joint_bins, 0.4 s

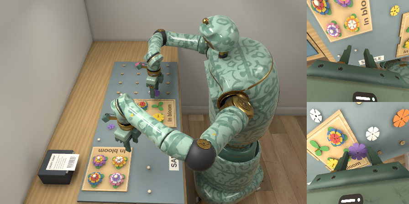R joints 106 26 -79 116 -132 125 62, 456 -68 79, 0 0 -100, -28 -96 0, 57. L joints 136 58 -108 102 145 -115 51, 532 319 140, -3 -1 -100, -48 -88 3, 39. Torso joints 150. Base. Camera 407 907 924, 4 -73 -68, -100 -4 -2

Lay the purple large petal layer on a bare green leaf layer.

120 101 128 124 115 134 158 123 129 128 128 129 129 127 129 89 127 128 128 128
